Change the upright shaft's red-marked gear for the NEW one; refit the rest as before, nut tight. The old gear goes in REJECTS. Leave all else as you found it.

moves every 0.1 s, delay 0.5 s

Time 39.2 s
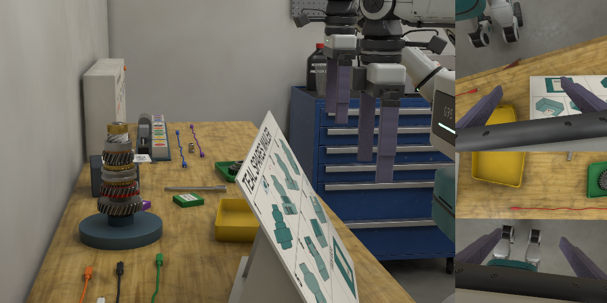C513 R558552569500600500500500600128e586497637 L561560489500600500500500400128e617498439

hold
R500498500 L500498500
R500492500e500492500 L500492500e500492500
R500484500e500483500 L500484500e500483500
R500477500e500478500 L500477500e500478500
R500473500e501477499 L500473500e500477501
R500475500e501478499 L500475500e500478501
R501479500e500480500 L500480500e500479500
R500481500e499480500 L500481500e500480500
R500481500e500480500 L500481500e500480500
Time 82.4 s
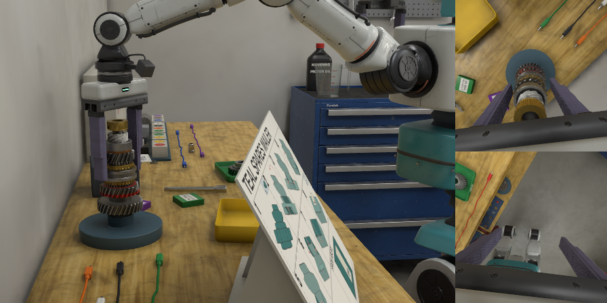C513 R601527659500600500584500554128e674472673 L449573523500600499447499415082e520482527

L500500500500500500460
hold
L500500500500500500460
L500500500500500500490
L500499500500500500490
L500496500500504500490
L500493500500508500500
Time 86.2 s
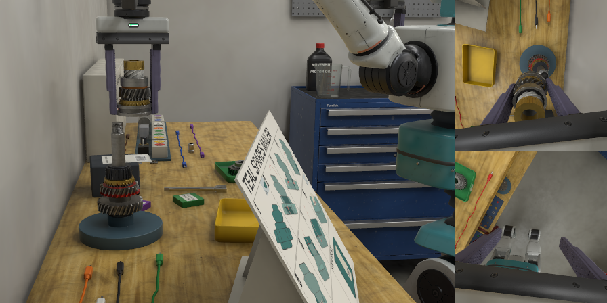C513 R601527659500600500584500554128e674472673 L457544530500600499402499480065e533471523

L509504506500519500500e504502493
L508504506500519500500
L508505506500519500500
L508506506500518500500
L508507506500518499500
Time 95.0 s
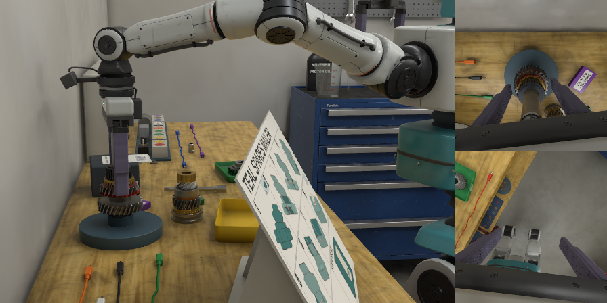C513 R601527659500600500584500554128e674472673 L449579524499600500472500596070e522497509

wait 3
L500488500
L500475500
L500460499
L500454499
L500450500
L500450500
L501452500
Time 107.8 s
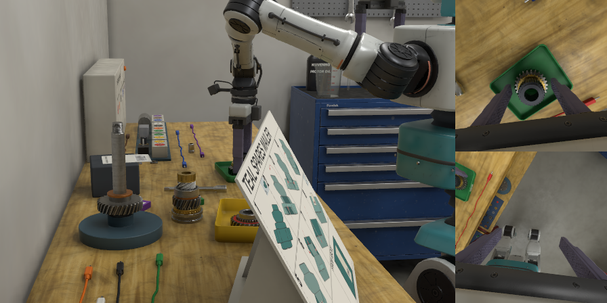C513 R601527659500600500584500554128e674472673 L510599634499600500524500597086e510496568

hold
L500500500500500500460
L500500500500500500490
L500500500500500500490
L500500500500500500490
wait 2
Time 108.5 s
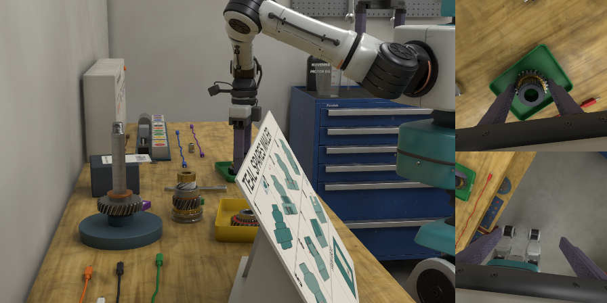C513 R601527659500600500584500554128e674472673 L510599634499600500524500597073e510496568

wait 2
L500489500
L499477498
L496468495501499500500
L493465487500496500500
L487468476500493500500
L482472467500491500500
L479473461500489500500e498503455
L478472460500488500500
L477472459500488500500
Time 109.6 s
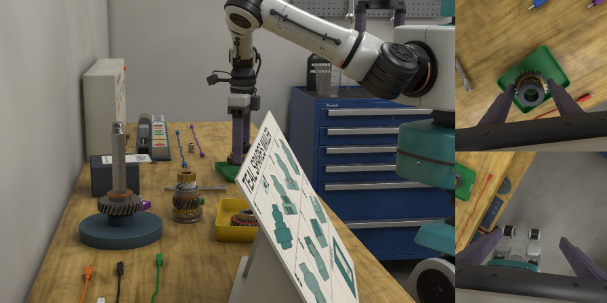C513 R601527659500600500584500554128e674472673 L508588631499600500521500598073e511491561

L477472459499488500500
L477473459499488500500
L477473459499488500500
L477474458500488500500
L476475458500488501500e503525472
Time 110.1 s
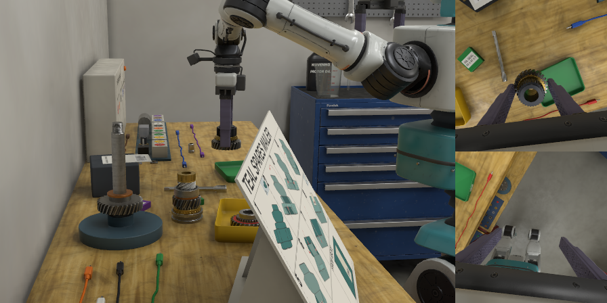C513 R601527659500600500584500554128e674472673 L497574610500600501501499600073e511493537

L475476457499488501500e501528479
L475477456499488500500e503523482
L475478456499488500500e505513485
L476479456499488501500e507502487
L476480455499488501500e511489486
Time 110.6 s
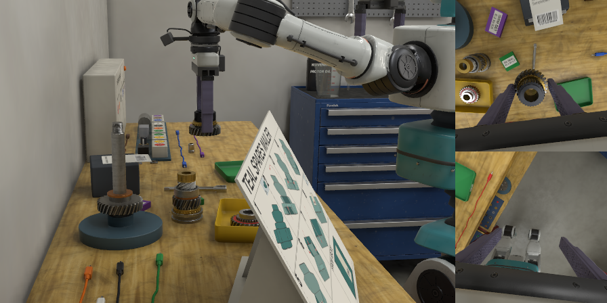C513 R601527659500600500584500554128e674472673 L484561588500600501478499598073e513503518

L475481454499488501500e516474486
L474481452499487501500e519464489
L475482453499487501500e518463495
L475483454500488501500e514466501
L475484455500489501500e508475506
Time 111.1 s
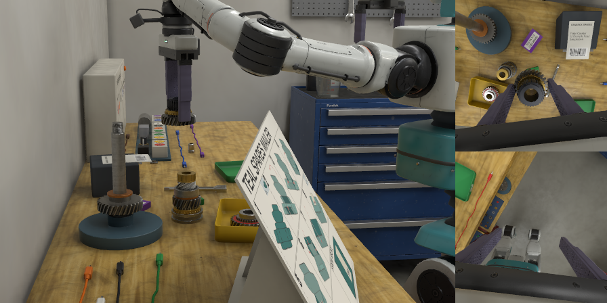C513 R601527659500600500584500554128e674472673 L471551564500600501458499591073e516510510

L475485456499489501500e500487509
L478486460499489501500e495494511
L483489469499492500500
L489491479499495500500
L495494490499497501500
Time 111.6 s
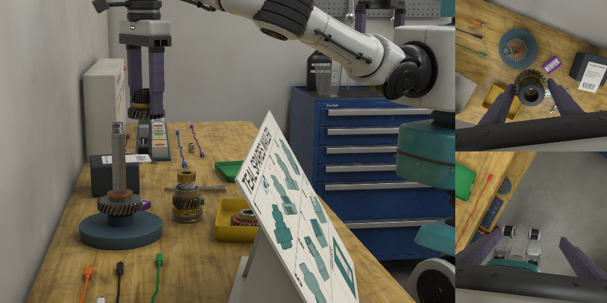C513 R601527659500600500584500554128e674472673 L457544539500600501438499578073e524494508

L499496497
hold
hold
hold
hold
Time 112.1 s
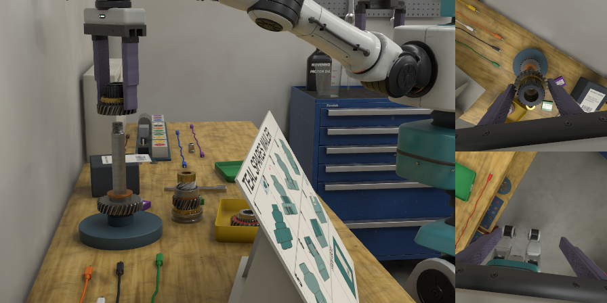C513 R601527659500600500584500554128e674472673 L449540524500600500428499569073e521492513

hold
L502497501
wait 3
L502505500500500499500
L503513499
L502517499
L501516500
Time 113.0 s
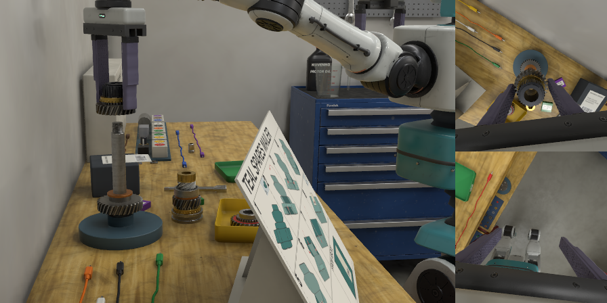C513 R601527659500600500584500554128e674472673 L449540524499600500428499569073e521492513

L501515501
L501513500
L501506500
hold
hold
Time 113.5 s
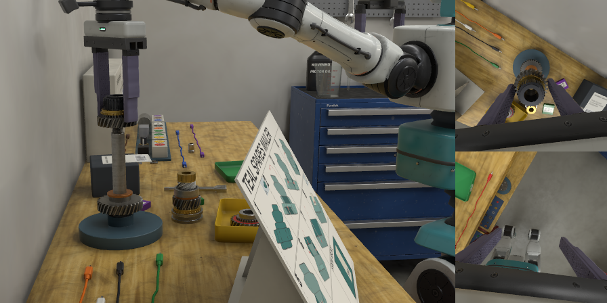C513 R601527659500600500584500554128e674472673 L449547524500600500428500569073e522496510

hold
L502497500
hold
L501503500
L501515500
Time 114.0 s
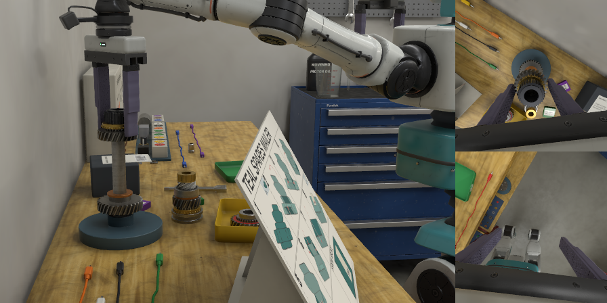C513 R601527659500600500584500554128e674472673 L449552524500600500428500569073e522498508

L501527500
L502533500
L502535500
L501535500
L501529500
L501520500
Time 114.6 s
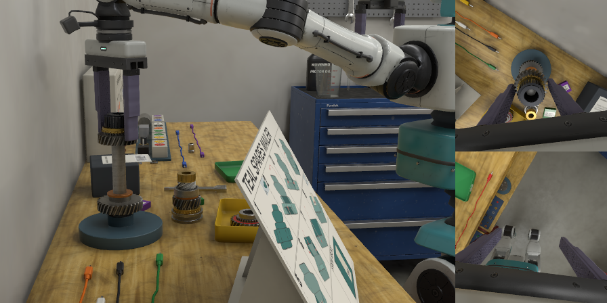C513 R601527659500600500584500554128e674472673 L449557524500600500428500569073e522501506

L501510500
L501502500
hold
hold
L501501501500500500513
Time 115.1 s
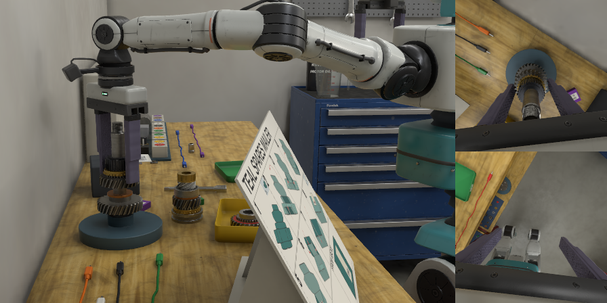C513 R601527659500600500584500554128e674472673 L449577524500600500428500569073e522505504

hold
hold
hold
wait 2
L500493499
L500479499
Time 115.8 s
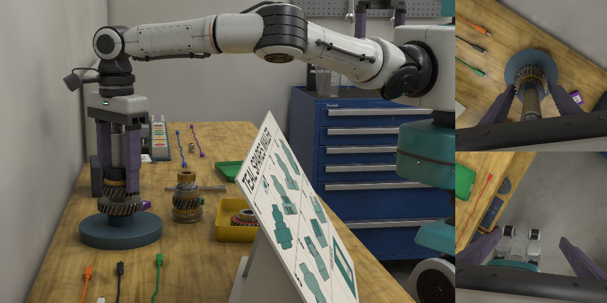C513 R601527659500600500584500554128e674472673 L450578524500600500428500569083e522505504

L500467500
L500460500
L500457500
L500457500
L501459500
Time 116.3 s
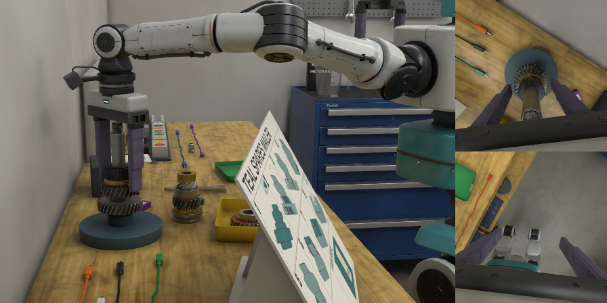C513 R601527659500600500584500554128e674472673 L450575524500600500428500569086e522504504

L503462502
L508474506500501500496e503491502
L514490511500504500500e507499492
L520508516500506500500e511504483
L527523520500507500500e514506478
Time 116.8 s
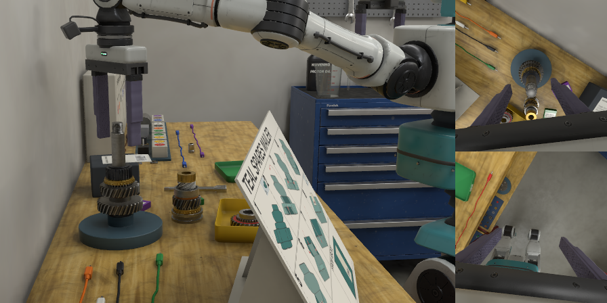C513 R601527659500600500584500554128e674472673 L450552524500600500428500569086e522498508

L531531524500508499500
L533534525501508499500
L533534525501508499500
L534534525501508499500
L530530523500507500500
